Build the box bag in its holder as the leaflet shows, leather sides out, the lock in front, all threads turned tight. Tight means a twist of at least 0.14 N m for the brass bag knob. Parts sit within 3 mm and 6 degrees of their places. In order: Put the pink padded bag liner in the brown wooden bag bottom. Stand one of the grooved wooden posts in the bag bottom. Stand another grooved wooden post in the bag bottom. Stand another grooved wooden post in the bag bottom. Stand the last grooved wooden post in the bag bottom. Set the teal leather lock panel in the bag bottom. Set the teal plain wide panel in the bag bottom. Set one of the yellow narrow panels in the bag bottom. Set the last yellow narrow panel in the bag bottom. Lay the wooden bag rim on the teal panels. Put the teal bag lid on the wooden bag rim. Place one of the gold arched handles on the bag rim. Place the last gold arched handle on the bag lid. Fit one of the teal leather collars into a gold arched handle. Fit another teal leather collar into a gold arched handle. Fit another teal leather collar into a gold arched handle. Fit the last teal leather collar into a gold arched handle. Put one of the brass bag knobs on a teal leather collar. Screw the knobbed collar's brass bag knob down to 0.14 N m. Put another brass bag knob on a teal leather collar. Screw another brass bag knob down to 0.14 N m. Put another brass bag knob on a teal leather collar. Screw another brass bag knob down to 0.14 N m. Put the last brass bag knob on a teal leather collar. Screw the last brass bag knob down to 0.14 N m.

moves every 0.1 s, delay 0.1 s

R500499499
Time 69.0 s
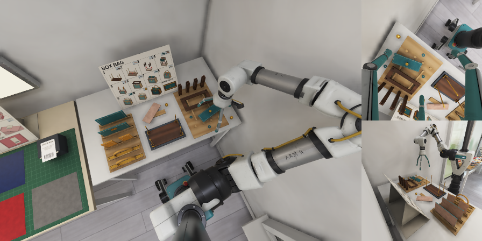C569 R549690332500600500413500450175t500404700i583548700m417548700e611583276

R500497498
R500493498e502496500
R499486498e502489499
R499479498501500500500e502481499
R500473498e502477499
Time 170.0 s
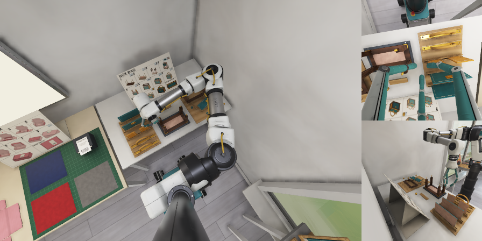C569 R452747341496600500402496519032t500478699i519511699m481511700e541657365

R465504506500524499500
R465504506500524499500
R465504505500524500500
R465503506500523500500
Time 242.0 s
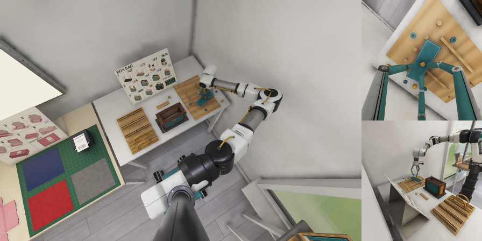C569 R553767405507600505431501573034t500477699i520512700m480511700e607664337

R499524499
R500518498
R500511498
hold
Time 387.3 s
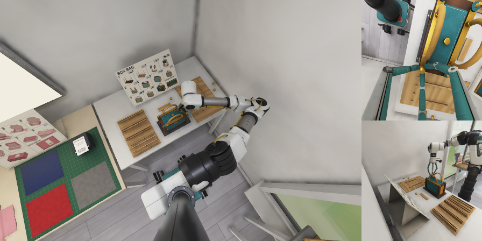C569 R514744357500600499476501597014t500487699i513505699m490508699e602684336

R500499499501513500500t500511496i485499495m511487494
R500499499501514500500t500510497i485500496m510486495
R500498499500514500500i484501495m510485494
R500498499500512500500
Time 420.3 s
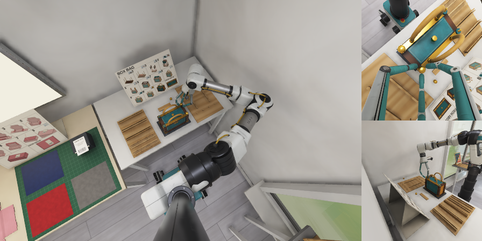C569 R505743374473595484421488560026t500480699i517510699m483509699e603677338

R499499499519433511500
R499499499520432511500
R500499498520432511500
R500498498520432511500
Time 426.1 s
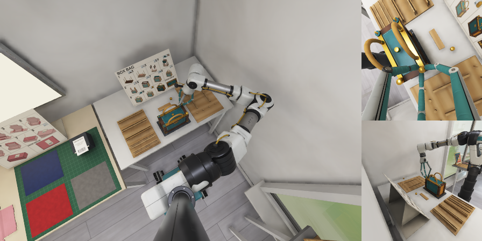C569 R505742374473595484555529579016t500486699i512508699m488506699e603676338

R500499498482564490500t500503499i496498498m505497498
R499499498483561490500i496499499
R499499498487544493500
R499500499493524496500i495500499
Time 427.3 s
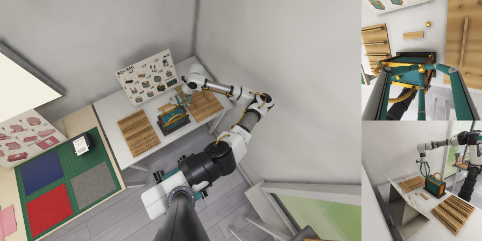C569 R505742374473595485596527494017t500485699i513507699m488507699e603676338

R499499498506480503500t500498500i502501500m498501500
R499499499511462506500i501501500
R499499499515446509500
R500499499518436511500i501501500m498501500
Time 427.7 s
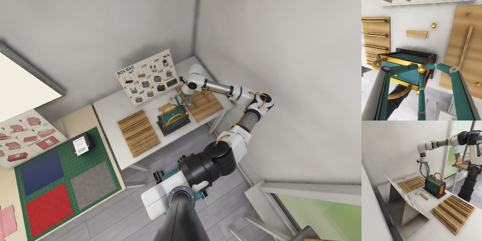C569 R505743374473595485594529516021t500482699i515508699m485508699e603676338

R500499499519433511500t500499500
R500498499519432511500i501501500
R499498499519432511500i501501500m499501500e501497500
R499499499519432511500t500499500
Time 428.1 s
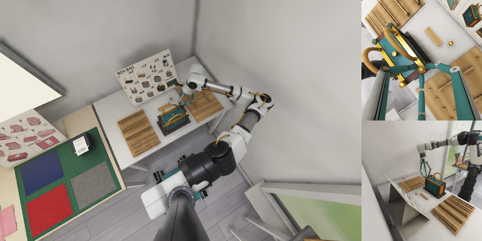C569 R505743374473595484553528580024t500481699i516509699m484509699e603676338

R499499499519433511500
R500499498519433511500
R499498498519432511500
R499498498519432511500
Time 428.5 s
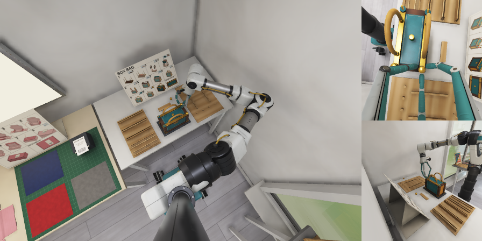C569 R505743374473595484477510597026t500481699i517510699m483510699e603676338

R499499499519432511500
R500499499519432511500
R500499499520432511500
R500499498520432511500
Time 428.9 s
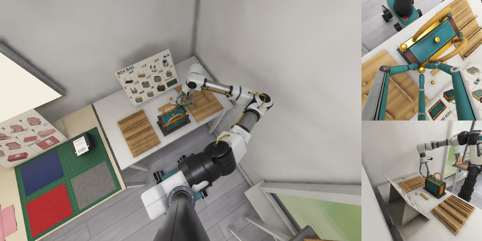C569 R505743374474595484416485552026t500481699i517510699m483510699e602677338

R499499498519432511500
R499498498519432511500
R499498499519432511500e502496499
R500499499519432511500
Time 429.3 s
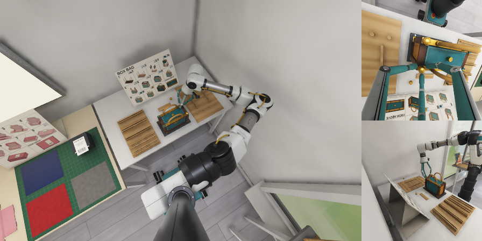C569 R505743374474595484408470474026t500481699i517510699m483510699e602677338

R500499498519432511500
R500499498519433511500
R499499498520433511500
R499498499520432511500
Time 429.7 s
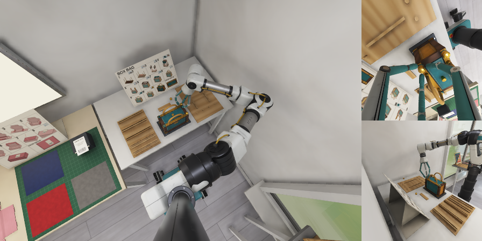C569 R505743374474595484459474413026t500481699i517510699m483510699e602677338

R499499499520432511500
R500499499519432511500
R500499499519432511500
R500498498519432511500
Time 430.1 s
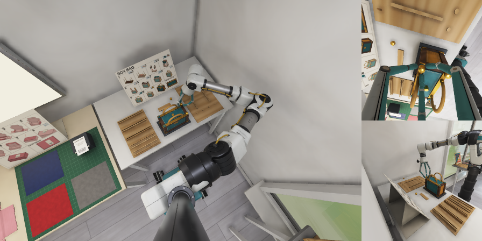C569 R505743374473595485535495407026t500481699i517510699m483510699e603677338

R500498498516444509500
R499499498510465506500
R499499499
hold
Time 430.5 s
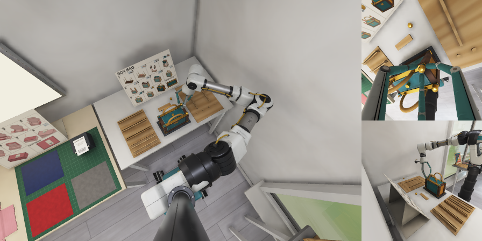C569 R505743374473595485585516449026t500481699i517510699m483510699e603677338

hold
hold
Rt500501500i498499500m502499500
R500498498t500507500i496498500m504498500
Rt500504500m504498500
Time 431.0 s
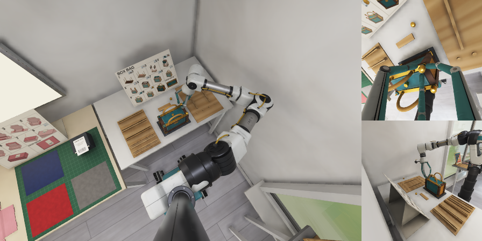C569 R505743374473595485586517452024t500481699i516509699m484509699e603677338

Rt500503500i496498500m504498500
Rt500499500i496497500m504497500
Rt500502500i497498499m503498499
Rt500507498i492496497m507496497
hold
Ri493496497m507496497
hold
R500498499499503500500
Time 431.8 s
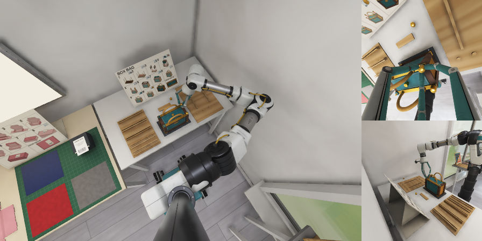C569 R505743374473595485586517452016t500485699i512507699m488507699e603677337

R500498499494520497500
R500498499489540493500
R500498499485556490500t500504499i496498499m503496499e501497500
R500498499483562489500
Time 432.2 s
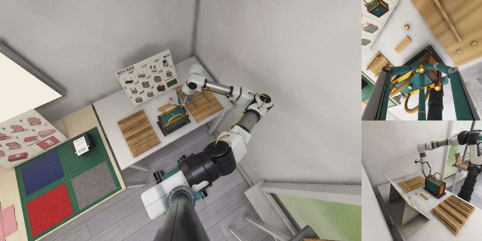C569 R505743374473595485571509430016t500485699i513507699m488508699e603677337

R500499499482564490500m504496498
R500499499482564490500
R500500498482565490500i494497498m506497498
R500499498482565489500t500505498i493497497m506496497
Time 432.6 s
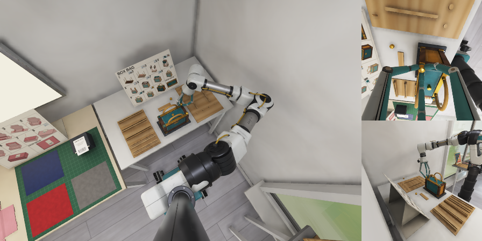C569 R505743374473595485506486401016t500486699i513507699m488507699e603676338

R500499498481565489500i493496497m507495497
R500499498481564489500
R500499498481564490500
R500499498482564489500
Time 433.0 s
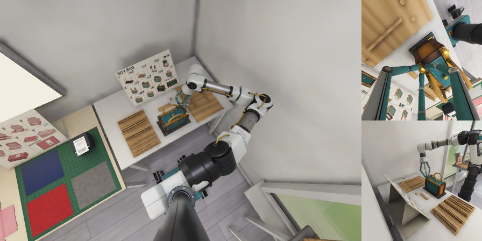C569 R505743374474595485437471428015t500486698i512507699m488507699e603677338

R500500498482565489500e501497500
R499500498482565489500i492497497
R499500498481565490500
R499499498481564490500
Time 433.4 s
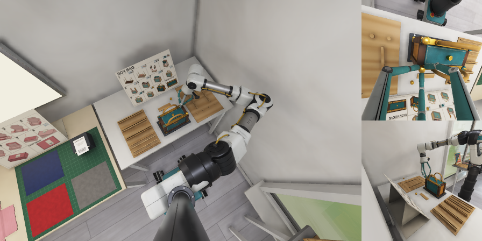C569 R505743374474595485404473497015t500487698i513507699m488507699e603677338

R500499498482564490500
R499499498482564489500t500503500i492498498m506497499
R499499498482565489500t500502500i494499498m505498499
R499499498482565490500i493499498
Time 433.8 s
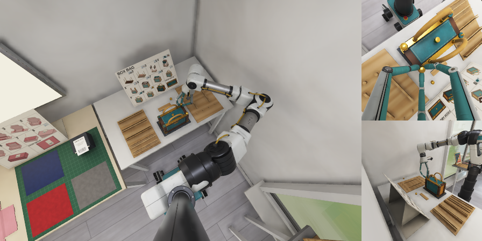C569 R505743374474595484426491567015t500486699i513507699m488507699e603677338

R499500499482565490500t500503499i492498497m506496498
R500500499482565490500t500504499i491498498m506495498
R500500499482565490500t500505498i490498497
R499499499481565490500i490499497e502496500
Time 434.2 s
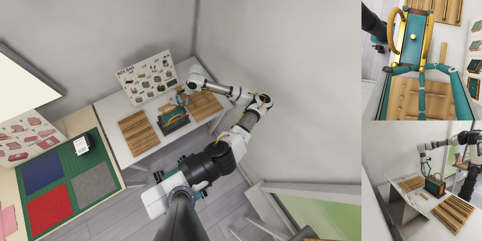C569 R505743374473595484492514599015t500486699i513506699m489507699e603677338

R499500499481564489500
R500500499481564489500
R500500498482564489500
R500500498482565489500
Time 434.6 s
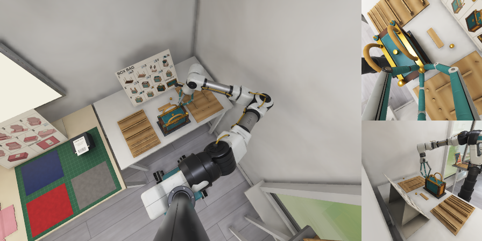C569 R505743374473595484562530573015t500487698i512507698m488507699e603676338

R500500498482565489500
R500500498483561490500
R500500498488544493500t500504499i492500498m507495497
R500500498493524496500
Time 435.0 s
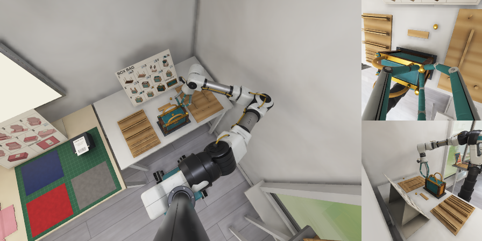C569 R505743374473595485596529507014t500487698i512506698m488507699e603676338

hold
hold
hold
hold
R500499498501496500500t500502500i496500500m504497499
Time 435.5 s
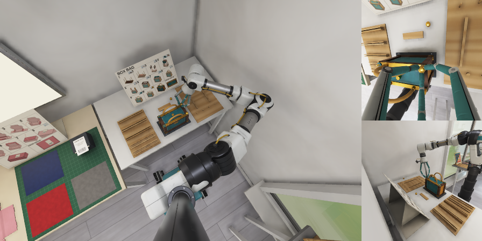C569 R505743374473595485596527493014t500486698i511507698m488507699e603676338

R500499498502493501500t500501500i500500501m500501500
R500499498503491501500t500499500i501500500m499501500
R500500498504487502500t500498500i501501500m499501500
R500500498508472504500t500498500i501501499m498501500
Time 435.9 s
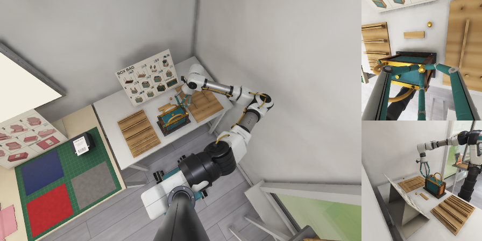C569 R505743374473595485596527499017t500485699i513507699m487508699e603676338

R499499498513455507500
R499499499516443510500
R499498499518437511500i501500500
R500498499518436511500
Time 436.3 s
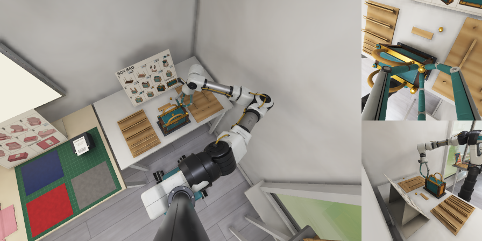C569 R505743374473595485586531541021t500483699i514508698m485509699e603677338

R500498499519435510500e501497500
R499498499519435510500t500499500i501501501m499501500
R499499499518435510500t500498500
R499499498518435510500i501501501m499501500
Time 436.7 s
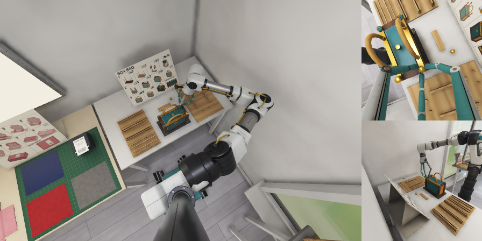C569 R505743374473595485530524592022t500483699i515508698m485509699e603676338

R500499498518435511500i501501501m499500500
R500499498518435511500
R500499499518436511500t500499501i501500500
R499499499518436510500
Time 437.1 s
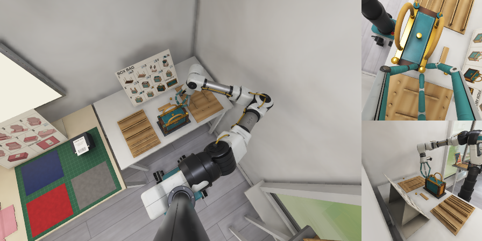C569 R505743374473595484456503590025t500481699i517510700m483510700e603677338

R499499499519435510500
R499498498519435510500
R499498498519435511500
R499498499518435511500e502496500
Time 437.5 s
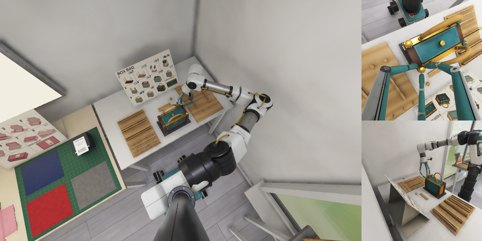C569 R505743374474595484408480535026t500480700i517510699m483509700e603677338

R499499499518435511500
R500499499518435510500
R500499498519436510500
R500498498519436510500
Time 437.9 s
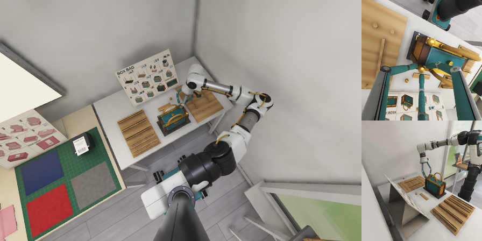C569 R505743374473595484414469460026t500480700i517510699m483509700e603676338

R500498498519435511500
R500499499518435511500
R500499499517438510500
R499499499513456507500
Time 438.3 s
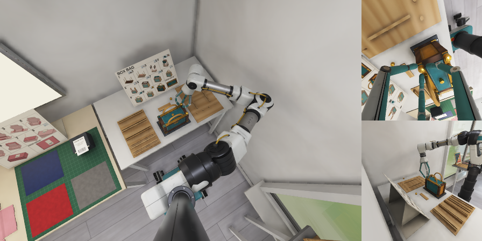C569 R505743374473595485469477408026t500480700i517510699m483509700e603676338

R499499498
hold
R500499498501498500500
hold
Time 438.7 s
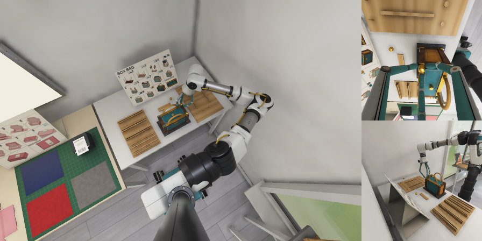C569 R505743374473595485507487401026t500480700i517510699m483509700e603676338

hold
hold
Rt500506500i496498500m504498500
R499499499
Rt500506500i496498500m504498500
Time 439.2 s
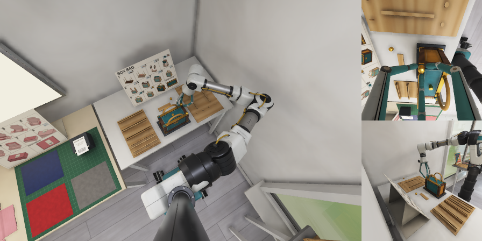C569 R505743374473595485508487401023t500482700i516509699m484509700e603676338

Rt500500499i496498500m505497500
R499499498t500504499i497498499m504497499
Rt500508497i493496497m508495496
hold
Rm507496497
R499498498497511498500t500506498i495497498m505496498
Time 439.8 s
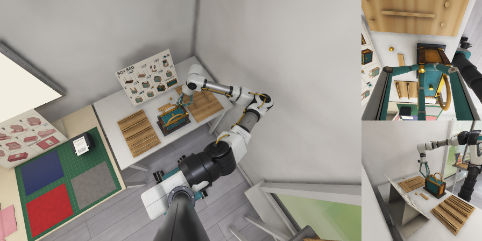C569 R505743374473595485508487401015t500486699i512507699m488507699e603677338

R499498498491532495500
R499498498485551492500
R500499498482562490500i494498498
R500499498482565489500
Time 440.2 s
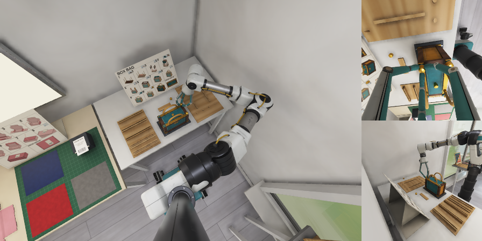C569 R505743374473595485480479404016t500486699i513506699m488508699e603677338

R499499498482566489500e501497500
R499499498481566489500
R499499499481567490500t500505499i493499498m504494498
R499499499481567490500
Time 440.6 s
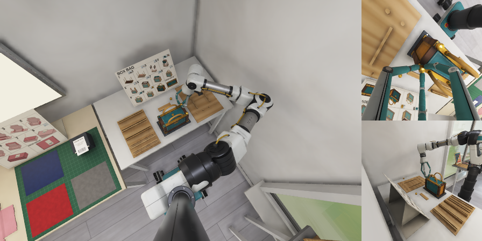C569 R505743374474595485419470450016t500486699i513506699m488509699e602676338

R499499499481567489500
R499498499481566489500i491499497m505495498
R499499499481566489500t500506498i490499497m506495498
R499499499481566489500i492499497m505496498
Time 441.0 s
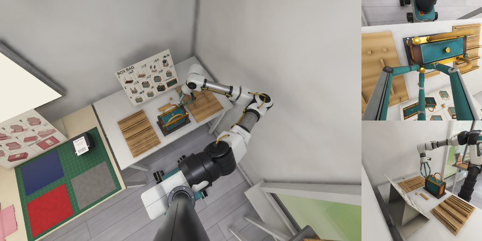C569 R504743374474595484406478527015t500486699i513507699m488507699e602677338

R500499499481567489500t500505499i494499498m504496499
R500499499481567489500i493499498
R500499499481567489500
R500500498482567489500
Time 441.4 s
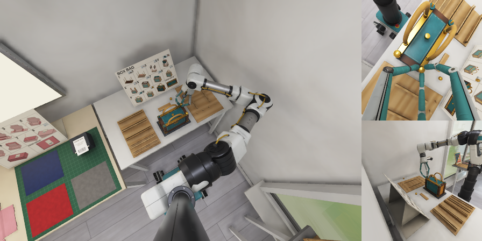C569 R505743374473595484451501587015t500486700i512507699m488507699e602677338

R500500498482566489500t500506498i492499498m505495498e503496499
R499500498481566489500i493499499m504495499
R499499498481566489500i492497498m503493499
R499499498481567489500t500506498i495497498m501494499
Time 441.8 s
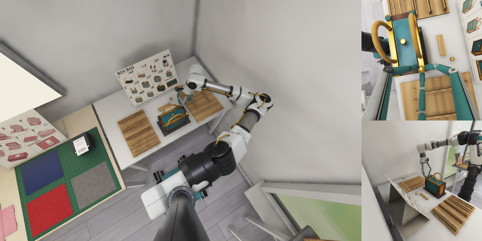C569 R505743374473595484525523594015t500486700i512508699m489508699e603676338

R499499498481567489500m501493499
R499499499482567489500m503494498
R500499499482567489500i492498497m506497498
R500499499485555491500t500504499i492501498
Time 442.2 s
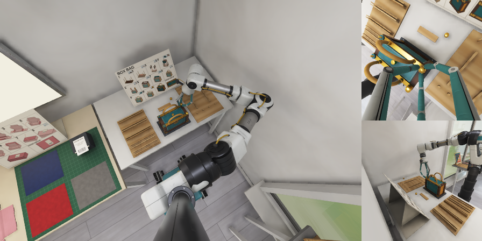C569 R504743374473595484585531543015t500487699i513506699m487506699e603676338

R500499499490535494500t500505498i491502498
Rt500504499i492503499m505493498
Rm504495498
R500500499500501500500t500505499i491500498m505495498
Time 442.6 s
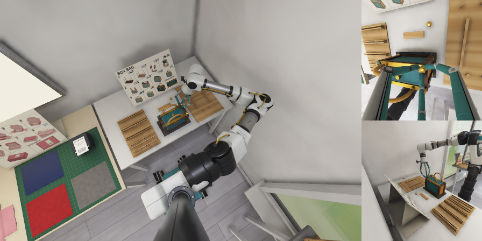C569 R505743374473595484596526494015t500486699i513507699m488507699e603677338

Rt500506498i491498497m507495497
Rt500507498i491498497m508495497
R500499498t500505498i493498498m506496498
R500499498501497500500t500502500i498500500m502499500
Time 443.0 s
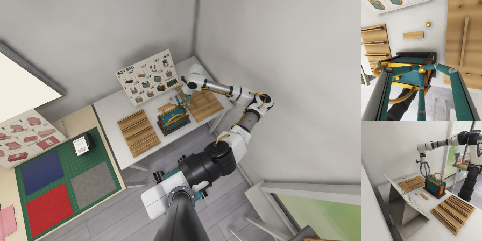C569 R505743374473595485596527493015t500486699i512507699m487507699e603677338

R500499498502494501500t500499500i501500500m499500500
R500499499503491501500t500499500i501501500m499501500
R500499499504487502500t500498500i501501500m498501500
R499499499508472505500t500498500i502502500m498501500
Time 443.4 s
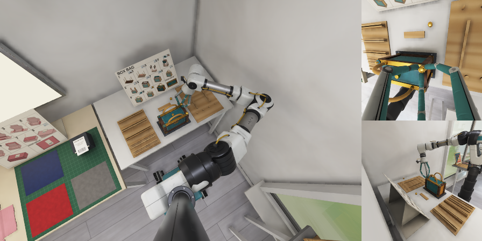C569 R505743374473595485596527501019t500484700i514508699m486507699e603676338

R499499499513454508500t500497500m498501500
R499499498517440510500t500497500m498501500
R499499498519434511500i501500500m499501500e501496500
R499498498519432511500
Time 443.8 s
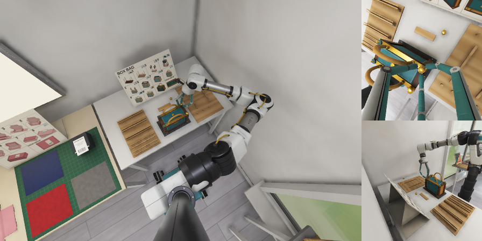C569 R505743374473595484580531551025t500481700i516509699m484509700e603677338

R500498499519432511500m500501500
R500499499519432511500
R500499499519432511500
R499499499520432511500
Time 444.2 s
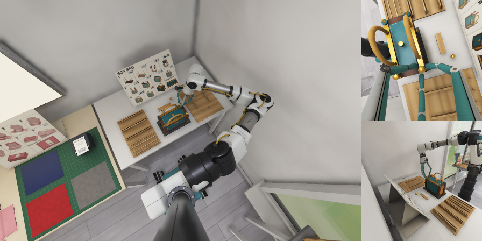C569 R505743374473595484515521597025t500480700i516509699m484510700e603676338

R499499498519436510500
R498499497515453502500
R497499496512474493500
R495499496510491487500
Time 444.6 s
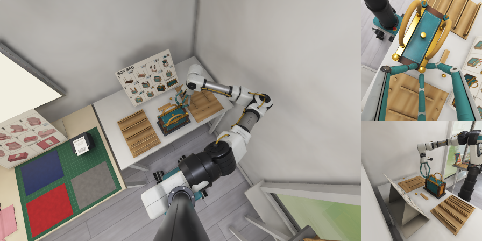C569 R505743374476596486451501587025t500480700i516509699m483510700e602677338

R494498496509498485500
R495499496509500484500
R495499497509500485500
R496499497507500489500
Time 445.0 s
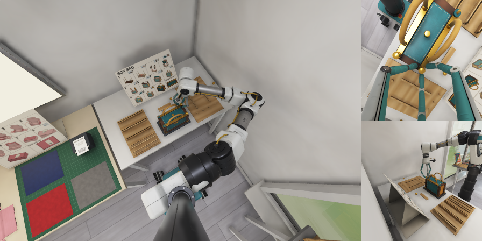C569 R504744373493600495447500585025t500480700i516509699m483510700e595681342

hold
hold
hold
hold
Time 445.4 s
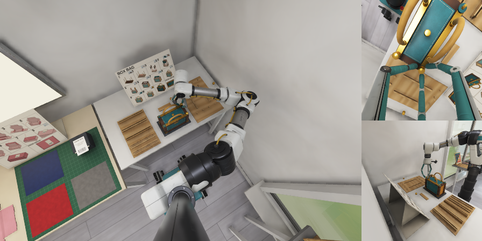C569 R504744373500600500447500585025t500480700i516509699m483510700e590683345

hold
R500500499
R501500500
hold
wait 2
